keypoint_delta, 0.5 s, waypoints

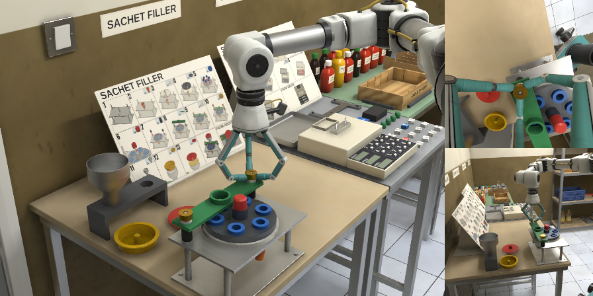R 56 644 1113, 0 100 -1, 1 -1 -100, 20, tips 0 -16 166, 18 5 167, -12 9 166. Base. Camera 776, 0 44 90, 100 1 0

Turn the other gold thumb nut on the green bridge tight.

R502499500500501485499501514t500516489i472496485m514485489 B501500500
